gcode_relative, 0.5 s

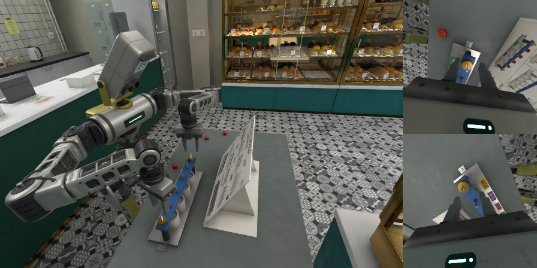R 426 -233 1007, 0 0 -100, -99 11 0, 43. L 337 86 996, 0 0 -100, 92 40 0, 43. Base. Camera 783 -521 1529, -46 72 -52, 86 51 -6

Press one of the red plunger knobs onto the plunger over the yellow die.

T1 G91 G1 X-56.3 Y87.1 Z10.2 A-0.1 B0.1 C18.9 S47.8
T2 G91 G1 X-19.3 Y61.4 Z-3.7 A0.3 B0.2 C19.7 S47.8
